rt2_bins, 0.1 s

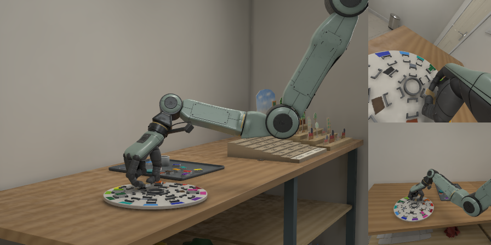R 548 377 24, 0 0 -100, 24 97 0, 5, tips 23 39 128, 24 72 131, 8 54 75, -14 52 68. Base. Camera -444 1566 364, 58 -81 -10, -82 -58 0

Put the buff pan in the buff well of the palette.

0 127 128 127 128 128 130 255 128 128 128 128 128 128 128 128 128 128 128 128 128 128 128
